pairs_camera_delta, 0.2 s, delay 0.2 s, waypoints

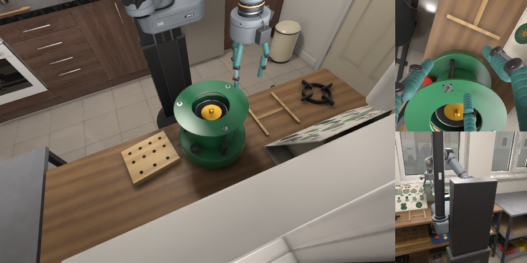R 155 -191 649, 11 57 81, 99 -2 -12, 90. Base. Camera 687, -9 -57 -82

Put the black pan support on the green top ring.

position x=+5 y=-2 z=+1 rotation rx=-0.1 ry=-0.3 rz=+0.1 | base forward=+0 left=+91 turn_left=+0.0
